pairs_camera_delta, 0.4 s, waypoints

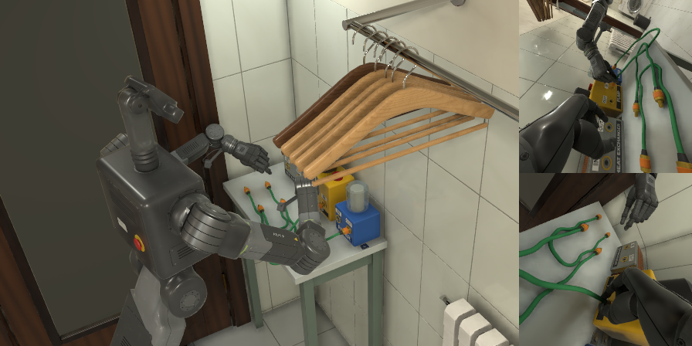R 180 122 2106, 45 64 62, -38 -49 79, 0, tips 13 39 124, 16 55 125, 7 45 63, -10 43 56, -22 42 51. L 19 -6 2245, 66 53 53, -58 -8 81, 19, tips 15 -23 124, 15 -70 125, 6 -44 75, -10 -40 66, -22 -39 60. Base. Camera 2163, -10 -82 -56

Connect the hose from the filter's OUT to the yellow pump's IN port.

R: position x=+4 y=-4 z=+7 rotation rx=+0.1 ry=+0.1 rz=-0.1 thumb thumb_x=+6 thumb_y=+30 thumb_z=-14 index index_x=+6 index_y=-28 index_z=-15 middle middle_x=+0 middle_y=+0 middle_z=+0 ring ring_x=+0 ring_y=-1 ring_z=+0 little little_x=+1 little_y=-1 little_z=+0 | L: position x=+0 y=+0 z=+0 grip=+1 thumb thumb_x=+0 thumb_y=+0 thumb_z=+0 index index_x=+0 index_y=+0 index_z=+0 middle middle_x=+0 middle_y=+0 middle_z=+0 ring ring_x=+0 ring_y=+0 ring_z=-1 little little_x=+0 little_y=+0 little_z=+0 | base forward=+0 left=+0 turn_left=+0.0
